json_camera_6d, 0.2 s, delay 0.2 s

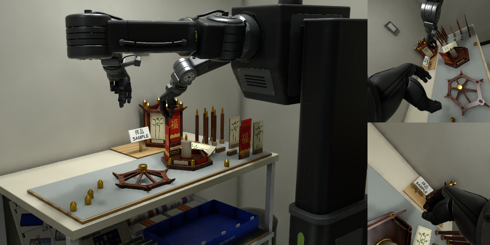R -55 -25 1609, 10 95 29, -69 -14 70, 5, tips 13 32 104, 19 50 105, 5 49 104, -8 34 55, -18 33 50. L -182 -64 1309, 1 98 22, -9 22 -97, 54, tips 12 -6 105, 20 -72 105, 5 -73 105, -8 -34 55, -18 -33 50. Base. Camera 507, 0 -98 -22
{"right": {"position": [-0.055, -0.025, 1.609], "rotation": [-0.713, 0.269, -0.647, -0.694, -0.145, 0.705], "gripper": 0.005, "thumb": [0.013, 0.032, 0.104], "index": [0.019, 0.050, 0.105], "middle": [0.005, 0.049, 0.104], "ring": [-0.008, 0.034, 0.055], "little": [-0.018, 0.033, 0.050]}, "left": {"position": [-0.182, -0.064, 1.309], "rotation": [0.996, 0.011, -0.088, -0.088, 0.221, -0.971], "gripper": 0.054, "thumb": [0.012, -0.006, 0.105], "index": [0.020, -0.072, 0.105], "middle": [0.005, -0.073, 0.105], "ring": [-0.008, -0.034, 0.055], "little": [-0.018, -0.033, 0.050]}, "base": [0.000, 0.000, 0.000]}

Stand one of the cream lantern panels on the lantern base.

{"right": {"position": [-0.021, -0.017, 1.610], "rotation": [-0.851, 0.173, -0.495, -0.512, -0.064, 0.857], "gripper": 0.024, "thumb": [0.013, 0.021, 0.105], "index": [0.020, 0.058, 0.106], "middle": [0.005, 0.058, 0.106], "ring": [-0.008, 0.034, 0.056], "little": [-0.018, 0.032, 0.050]}, "left": {"position": [-0.182, -0.064, 1.309], "rotation": [0.996, 0.012, -0.088, -0.088, 0.221, -0.971], "gripper": 0.055, "thumb": [0.013, -0.005, 0.105], "index": [0.020, -0.073, 0.105], "middle": [0.005, -0.074, 0.105], "ring": [-0.008, -0.034, 0.055], "little": [-0.018, -0.033, 0.051]}, "base": [0.000, 0.000, 0.000]}
